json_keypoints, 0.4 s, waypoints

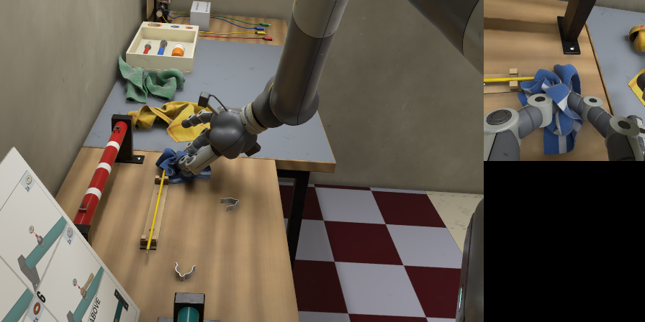R 697 -319 37, 74 2 -67, 22 -95 22, 1, tips 0 -14 176, 30 94 176, 0 11 178, -30 94 177. Base. Camera 235 560 586, 31 -82 -48, -91 -40 9
{"arm": {"points": [607.2, -321.8, 117.3, 694.3, -308.8, 35.0, 699.0, -328.9, 39.5], "thumb": [0.0, -13.8, 175.8], "index": [30.3, 94.1, 176.4], "middle": [0.0, 10.7, 177.8], "ring": [-30.3, 94.4, 176.7]}, "base": [0.0, 0.0, 0.000]}

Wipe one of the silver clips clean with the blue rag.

{"arm": {"points": [617.4, -332.2, 116.1, 704.5, -319.5, 33.9, 709.0, -338.5, 38.2], "thumb": [0.0, -6.5, 172.6], "index": [30.3, 95.0, 176.5], "middle": [0.0, -1.2, 172.8], "ring": [-30.3, 94.2, 176.3]}, "base": [-0.1, 0.0, 0.000]}
